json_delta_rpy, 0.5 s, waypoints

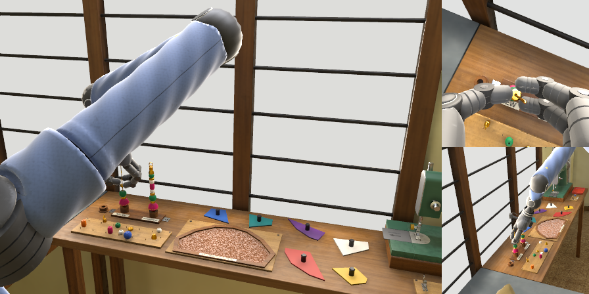R 789 -50 912, 44 8 -90, 29 -96 6, 5, tips 0 -15 159, 15 9 159, -15 15 161. Camera -345 -691 1493, 91 24 -33, 25 -97 1

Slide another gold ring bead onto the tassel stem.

{"arm": {"position": {"x": -0.5, "y": 0.0, "z": -13.6}, "rotation": {"roll": -0.6, "pitch": 0.1, "yaw": 0.2}, "grip": 0.00, "thumb": {"thumb_x": 0.0, "thumb_y": 3.1, "thumb_z": -1.9}, "index": {"index_x": 0.0, "index_y": 0.1, "index_z": -0.1}, "middle": {"middle_x": 0.0, "middle_y": -4.5, "middle_z": -2.4}}}
